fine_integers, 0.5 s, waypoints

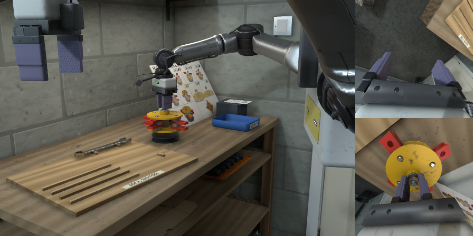R 550 -448 136, 0 0 -100, 72 -69 0, 23. L 516 347 352, 0 0 -100, 0 -100 0, 94. Base. Camera 214 846 404, 21 -95 -23, -98 -21 -1
54977,-44781,13585,-28908,-12264,29,2323,51576,34655,35173,31416,0,3,9400,0,0,0

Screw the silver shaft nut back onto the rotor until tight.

54974,-44771,13550,-27378,-15390,27,3130,51568,34661,35170,31394,-1,-1,9400,-26,-55,-4
